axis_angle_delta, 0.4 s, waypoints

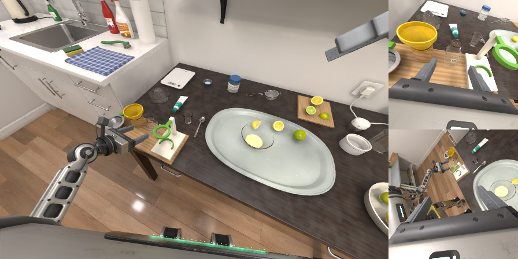R 374 -197 471, 12 73 -68, 74 -52 -42, 110. L 441 281 93, 80 -37 -47, -42 -91 0, 76. Base. Head 6 52. Camera 115 8 566, 61 7 -79, 11 -99 0

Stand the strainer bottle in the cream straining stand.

left position: 5.7 -2.3 -4.0; rotation: -0.68 -0.02 0.74 0.7
base: 0.0 0.0 0.0
